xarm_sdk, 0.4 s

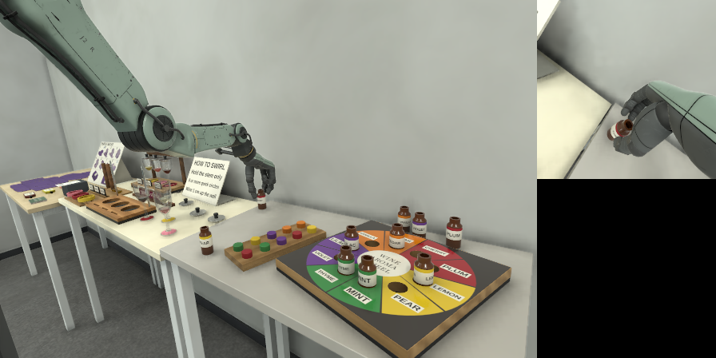R 767 -124 68, 0 0 -100, 92 -38 0, 46, tips 20 23 149, 31 88 150, 8 88 150, -13 48 80. Base. Camera -243 -503 384, 92 31 -24, 30 -95 -8
arm.set_servo_cartesian([766.9, -123.6, 67.6, -179.8, -0.2, 67.5])
arm.set_gripper_position(337)
arm.move_thumb(19.6, 23.1, 148.8)
arm.move_index(30.9, 87.9, 149.9)
arm.move_middle(8.2, 87.8, 149.9)
arm.move_ring(-13.5, 48.4, 79.6)
base.move(0.0, 0.0, 0.0)

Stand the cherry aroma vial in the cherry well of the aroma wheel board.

arm.set_servo_cartesian([767.3, -123.8, 59.8, -180.0, -0.2, 67.5])
arm.set_gripper_position(235)
arm.move_thumb(19.6, 29.5, 148.8)
arm.move_index(30.9, 79.6, 149.9)
arm.move_middle(8.2, 79.6, 149.9)
arm.move_ring(-13.5, 48.4, 79.0)
